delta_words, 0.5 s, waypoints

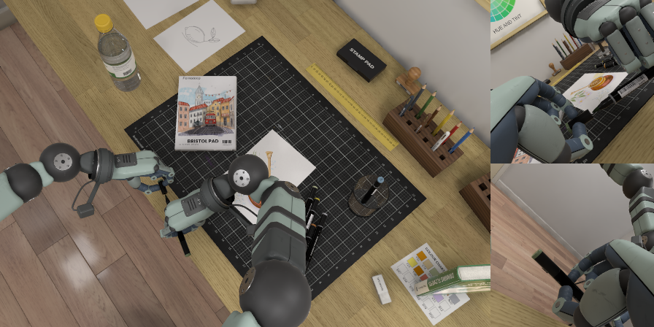R -129 882 216, -32 94 -15, -88 -35 -34, 1, tips 15 28 90, 16 47 92, 5 38 53, -8 36 47. L -160 879 312, 47 87 -16, -85 38 -37, 2, tips 15 -28 90, 16 -47 91, 5 -38 53, -9 -36 47. Camera 945, 0 93 38, 100 0 0

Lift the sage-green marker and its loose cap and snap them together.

R left 8 away 19 tipaway 0 close 1t502512494i503488493m500500500r500499501 L right 0 tipaway 0 close 2t500496499i501504498m500500500r500500500
